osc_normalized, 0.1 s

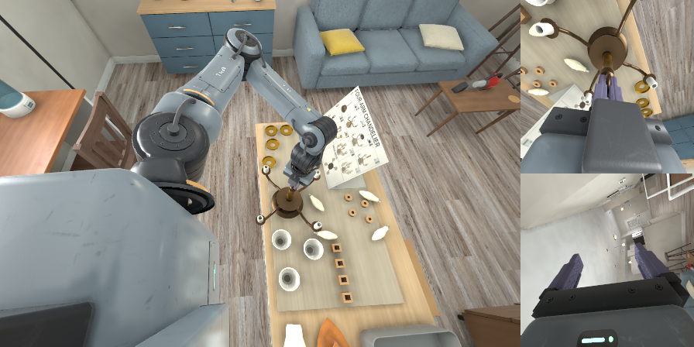R 579 -395 1482, 98 -5 18, 18 24 -95, 94. L 322 345 1042, 0 0 -100, -76 65 0, 8. Base. Head 85 63. Camera 165 62 1723, 4 44 -89, 100 -9 0

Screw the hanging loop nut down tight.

[0.000, 0.000, 0.000, 0.000, 0.000, 0.000, -1.00, 0.000, 0.000, 0.000, 0.000, 0.000, -0.163, 0.99, 0.000, 0.000, 0.000, 0.000, 0.000]
